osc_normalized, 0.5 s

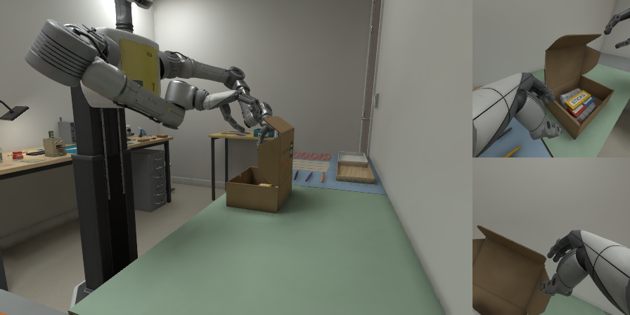R 622 -119 290, 61 28 -75, 77 1 63, 52, tips 13 17 134, 25 85 135, 6 85 136, -12 85 131. L 591 202 159, -16 -57 -81, -93 37 -8, 52, tips 13 -16 134, 25 -84 135, 7 -85 135, -11 -85 131. Base. Camera 890 -942 344, -35 92 -19, 93 36 0

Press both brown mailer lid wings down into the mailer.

[0.044, -0.425, -0.088, 0.201, 0.393, 0.276, -0.01, 0.000, 0.000, 0.000, 0.000, 0.000, 0.000, 0.000, 0.000, 0.000, 0.000, 0.000, 0.000, 0.507, 0.178, 0.259, -0.072, -0.044, -0.226, 0.00, 0.000, 0.000, 0.000, 0.000, 0.000, 0.000, 0.000, 0.000, 0.000, 0.000, 0.000, 0.000, 0.000, 0.000, 0.000]
